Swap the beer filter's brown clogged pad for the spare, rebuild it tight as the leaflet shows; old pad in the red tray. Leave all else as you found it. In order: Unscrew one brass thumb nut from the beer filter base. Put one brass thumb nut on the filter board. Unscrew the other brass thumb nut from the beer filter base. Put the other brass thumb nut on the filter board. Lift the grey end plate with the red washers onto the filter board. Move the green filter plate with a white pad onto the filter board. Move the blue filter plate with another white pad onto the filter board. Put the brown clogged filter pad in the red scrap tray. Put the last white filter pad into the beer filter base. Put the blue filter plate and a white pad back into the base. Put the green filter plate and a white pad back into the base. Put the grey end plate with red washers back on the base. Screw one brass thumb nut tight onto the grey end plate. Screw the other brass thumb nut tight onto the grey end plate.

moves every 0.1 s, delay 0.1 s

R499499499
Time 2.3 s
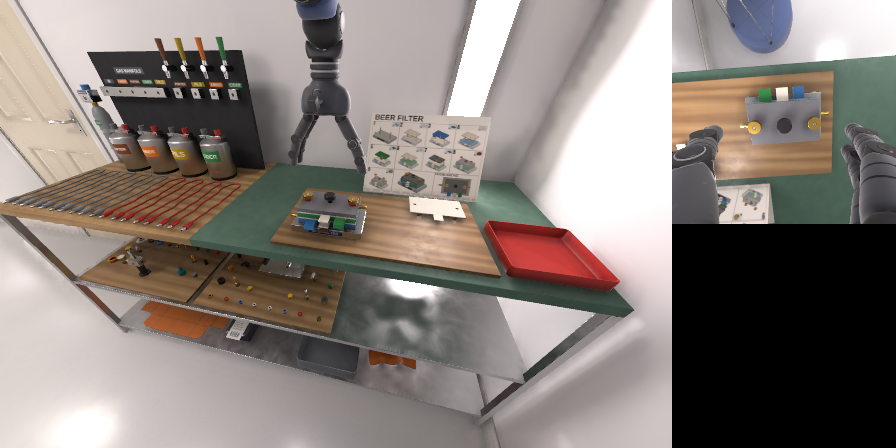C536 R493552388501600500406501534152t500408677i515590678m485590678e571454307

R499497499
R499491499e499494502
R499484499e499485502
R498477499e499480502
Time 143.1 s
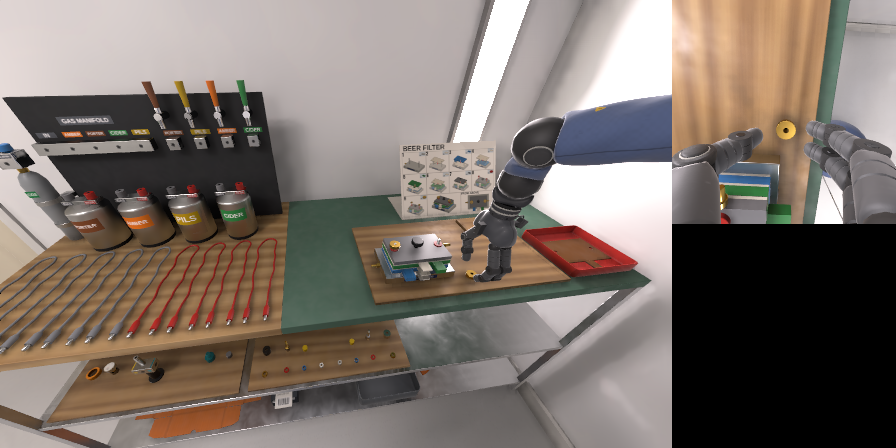C536 R599620363500600500514500401054t500461676i515538678m485538678e658492281

hold
hold
R499505499t500503500i500496500m500496500
R499511499t500511500i500488500m500488500
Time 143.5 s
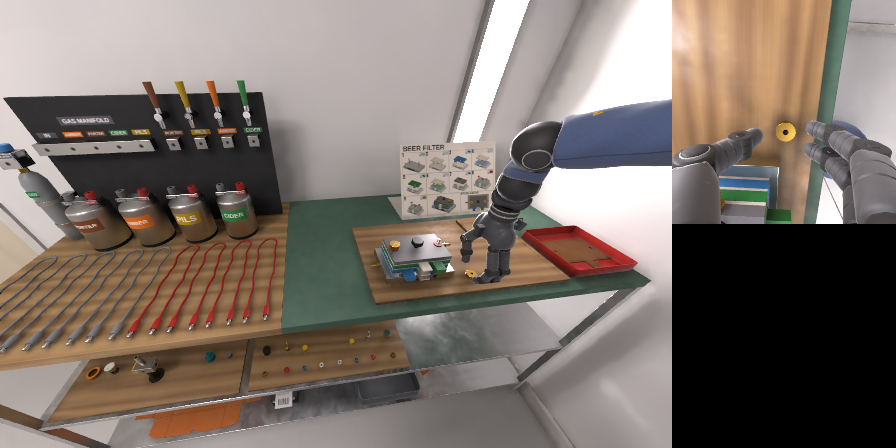C536 R599621363500600500514500401054t500461676i515538678m485538678e659493282

R499512499i500488500
R499508499t500511500i500488500m500488500
R498503499t500511500i500488500m500488500
Rt500511500i500488500m500488500
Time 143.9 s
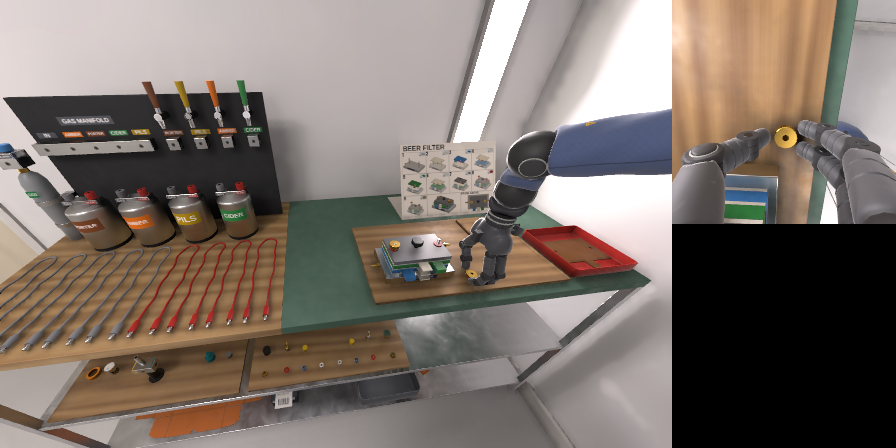C536 R599626363500600500514500401031t500472676i515526678m485526678e659496283

Rt500501500i500499499m500500499
Rt500503498i500497498m500498498
Rt500510495i500492496m500493496
Rt500516493i500486495m500487495
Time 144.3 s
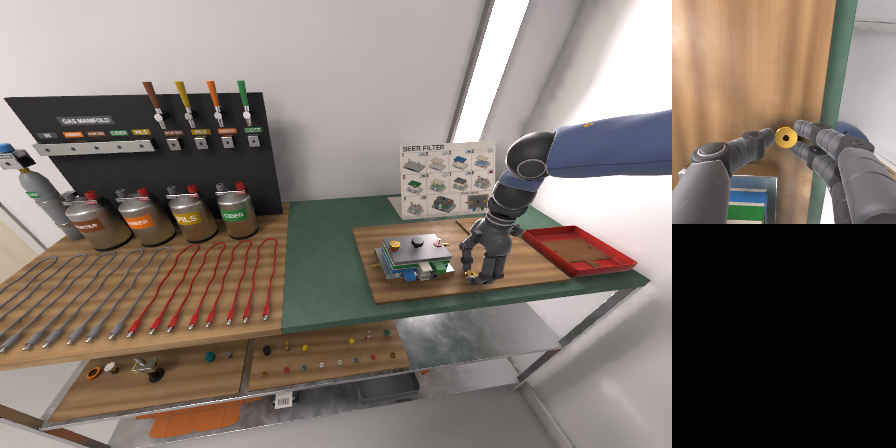C536 R599626363500600500514500401021t500478676i515522678m485521678e659496283

R499497499
R499485499t500515494i500486495m500486495
R499471499m500487496
R498457500e496479487
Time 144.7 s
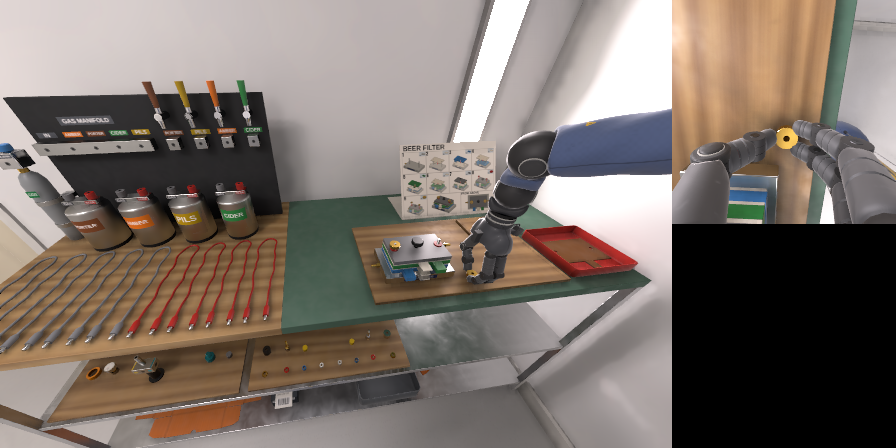C536 R599624363500600500514500401017t500480675i515520677m485519677e659495282

R497449500500499500500i500487496e493475486
R493446503500493500500e489473489
R488453506500484500500e485475496
R478470512500469500500e479480509
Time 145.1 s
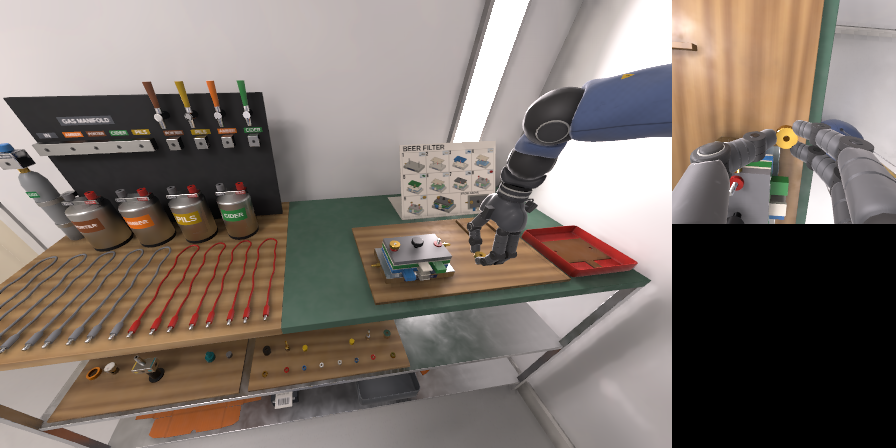C536 R597602364500600501521501402017t500480675i515520677m485519677e655481276

R468488517500456499500e473485522
R464497520500450499500e470488528
R463498520500449500500e470489526
R466498518500451501500e471490523
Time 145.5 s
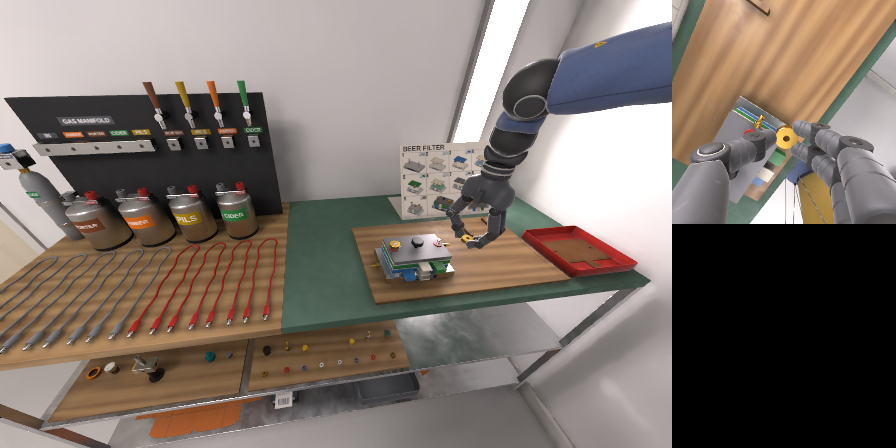C536 R586597370500600500568500427017t500480675i515520678m485519677e645476283

R470499516501457501500
R480505510501471500500
R490510504501487500500
R496507500500496501500
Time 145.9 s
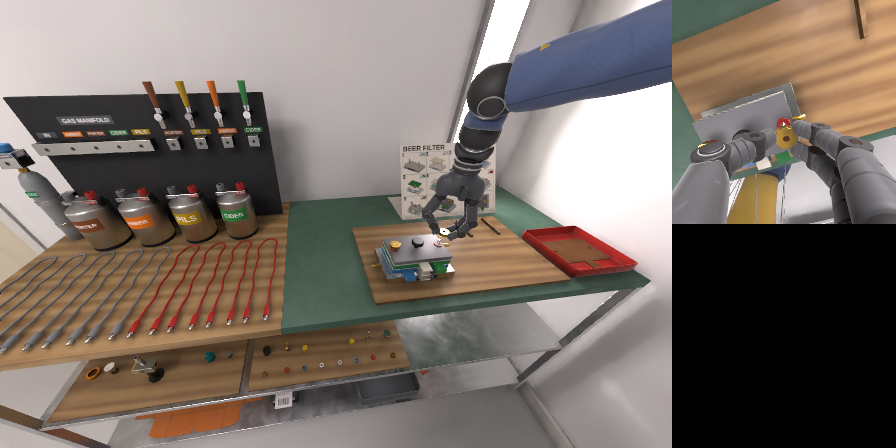C536 R575599377500600500598500481017t500480675i515520678m485519677e634473292

R499501499
hold
hold
R499500499
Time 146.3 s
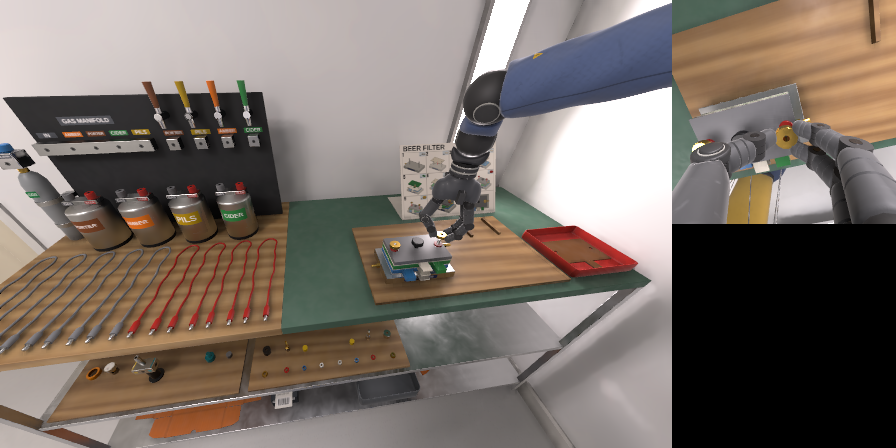C536 R574600377499600500598501483017t500480675i515520678m485519677e635473292

R500501499
R500502499
R500501499
R499501500
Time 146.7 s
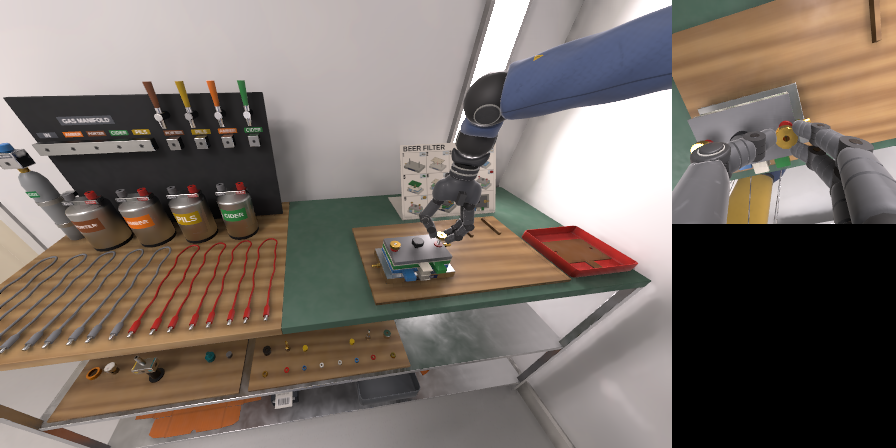C536 R574601377499600500598501483017t500480675i515520678m485519677e635474292

R498501500
hold
R499500499
R499499499
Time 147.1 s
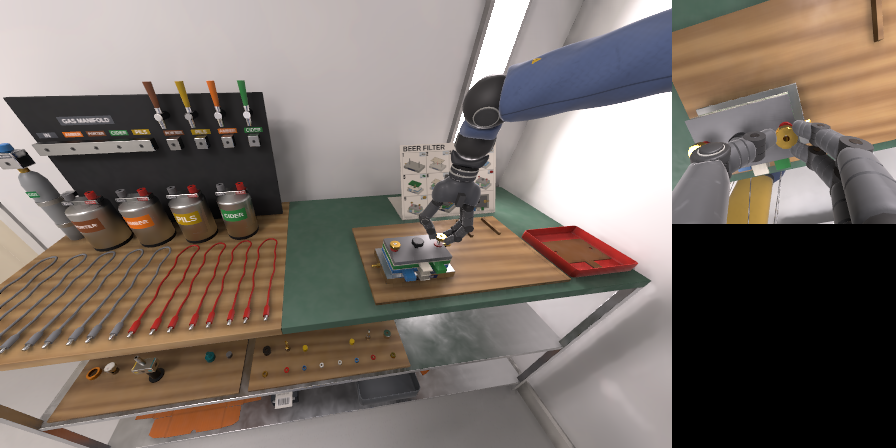C536 R574602377499600500598501482017t500480675i515520678m485519677e635474293

hold
hold
R499501499
R499503499
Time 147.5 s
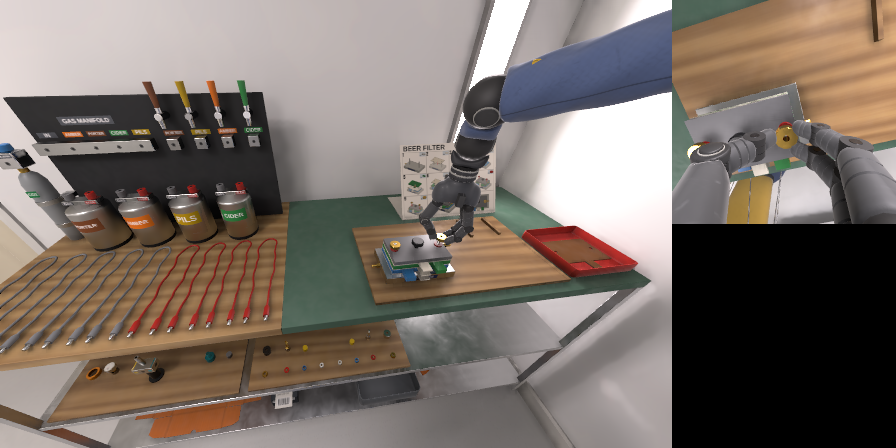C536 R574602377499600500598501482017t500480675i515520678m485519677e635475293

R499503499
R499503499
hold
R499500499500502499500
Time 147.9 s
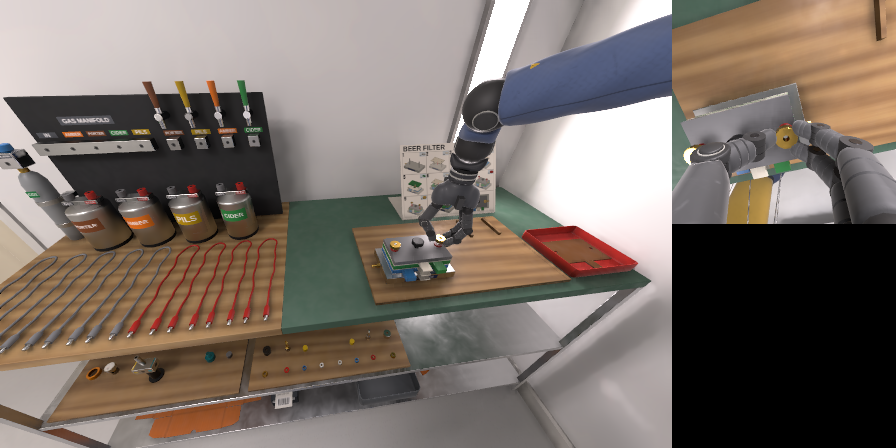C536 R574604377499600500598501483017t500480675i515520677m485519677e636476294

R499499499500511499500
R499499500500523500500
R500499500500535500500e507510503
R500499500500545500500
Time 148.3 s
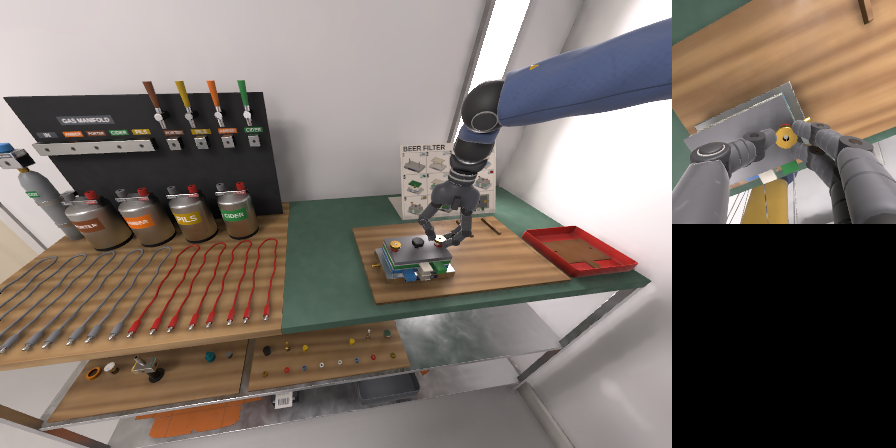C536 R575605377499600500592501460017t500479675i515519677m485519677e637477294

R500498500500550500500
R500499500500550500500e508514504
R501499500500550499500
R501499499499550499500
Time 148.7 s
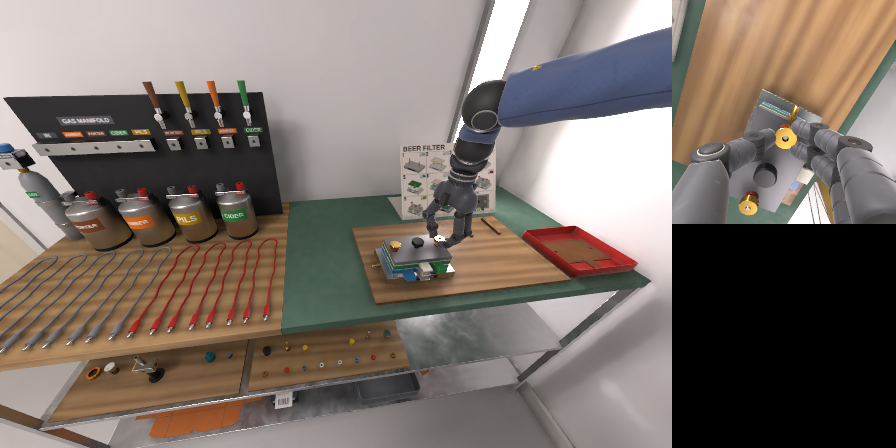C536 R575605377499600501543501410017t500479676i515519677m485518677e640482295

R501499499500542500500
R501499499500522500500e503506501
hold
hold
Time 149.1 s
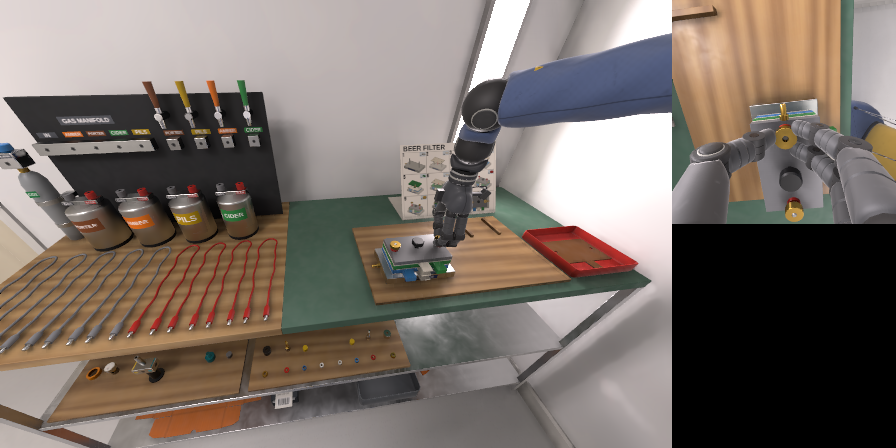C536 R575604378500600501497500400017t500479676i515519677m485518677e643486296

hold
R496500497t500509497i500494498m500493498
R494501495t500501500i500499500m500499500
R501501492500500500500t500499500i500501500m500502500
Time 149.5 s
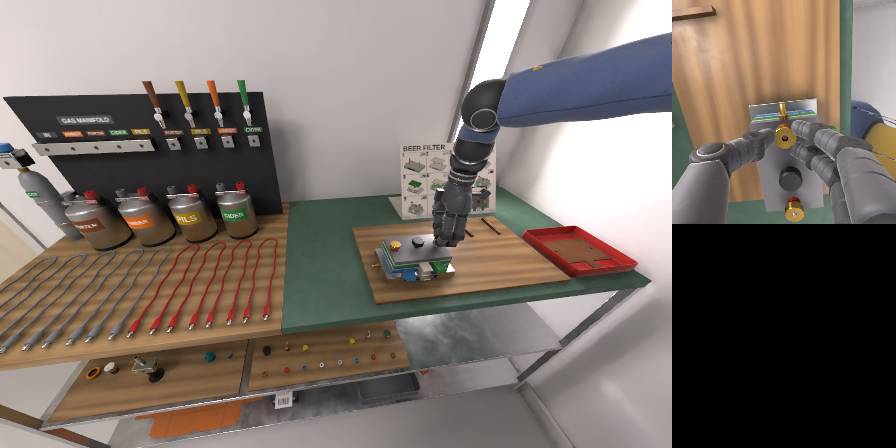C536 R575605377500600501496501400018t500477676i515519677m485518677e642486296

R511501489t500499499i500503500m500504500
R518501483t500500499i500504500m500505500
R517500478m500503500
R502499476t500505498i500502500
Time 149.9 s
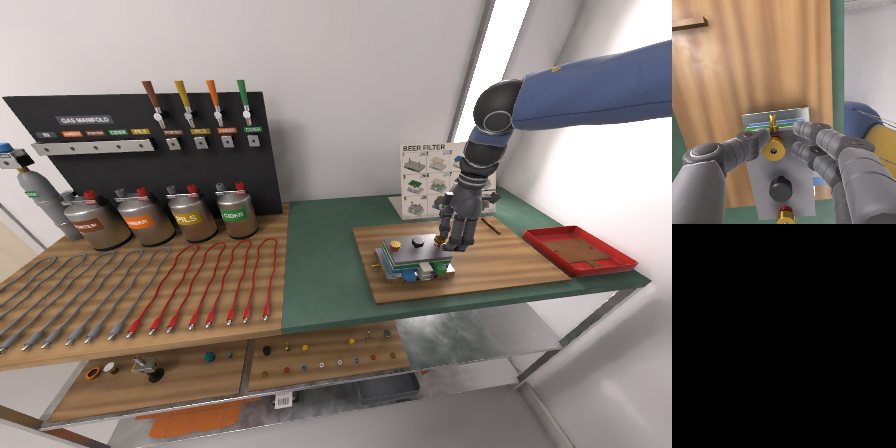C536 R581605371500600501496501400028t500471676i515522677m485522677e649487290

R484498479e500497497
R473499489t500502500i500502500m500502500
R469498499
R471500511t500495502
